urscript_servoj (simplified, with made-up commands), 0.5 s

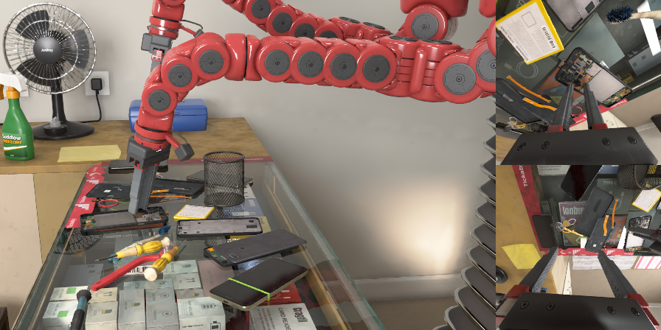R joints 36 35 -20 7 8 -39 14, 732 -215 978, 21 -2 -98, 9 100 0, 80. L joints -37 32 17 0 6 -27 -35, 760 -4 800, 22 -17 -96, 60 80 -1, 19. Torso joints 538. Camera 692 1068 1183, -13 -95 -27, -99 13 0
right: servoj([0.6320, 0.6096, -0.3560, 0.1174, 0.1461, -0.6728, 0.2493])
right: rq_move(0)
left: servoj([-0.6492, 0.5573, 0.3045, -0.0080, 0.1089, -0.4637, -0.6175])
left: rq_move(194)
set_torso([0.538])

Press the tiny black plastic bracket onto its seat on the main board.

right: servoj([0.6331, 0.6092, -0.3567, 0.1182, 0.1455, -0.6734, 0.2497])
left: servoj([-0.7317, 0.5717, 0.3623, 0.0068, 0.0768, -0.4939, -0.6424])
left: rq_move(140)
